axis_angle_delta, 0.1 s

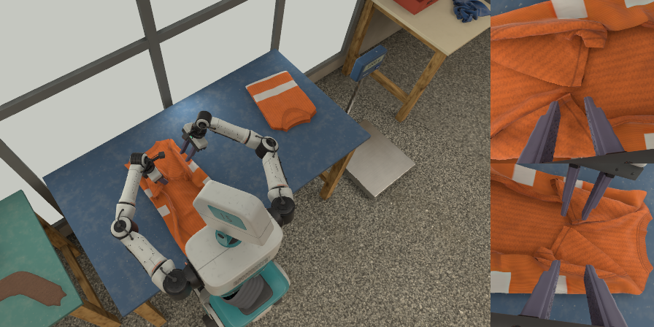R 579 -102 135, 12 40 -91, 99 1 13, 36. L 582 36 43, -1 -26 -97, -100 -2 1, 36. Base. Camera -298 249 1684, 38 -31 -87, -60 -80 3

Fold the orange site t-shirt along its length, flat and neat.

right position: 0.0 0.0 0.0
left position: 0.0 0.0 -0.2
